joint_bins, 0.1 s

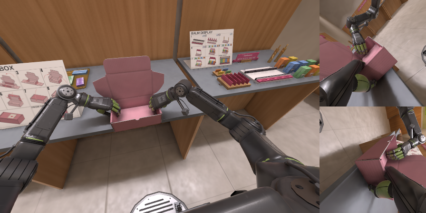R joints 50 35 -47 95 68 -65 -65, 559 -119 871, 54 -5 -84, -8 99 -11, 3, tips 20 50 122, 20 68 124, 3 67 124, -13 66 121, -28 67 109. L joints 55 30 -40 70 93 -82 -73, 552 138 876, 12 -18 -98, 8 98 -17, 10, tips 15 -47 123, 21 -73 124, 5 -71 124, -12 -70 121, -28 -72 109. Torso joints 385. Base. Camera 101 -18 1355, 68 -16 -71, -23 -97 0

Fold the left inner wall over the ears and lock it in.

128 128 128 128 128 128 128 1 128 128 128 128 128 128 128 128 128 128 128 128 128 128 128 126 129 130 130 129 130 125 0 128 128 128 128 128 128 128 128 128 128 128 128 128 128 128 128 128 128 128
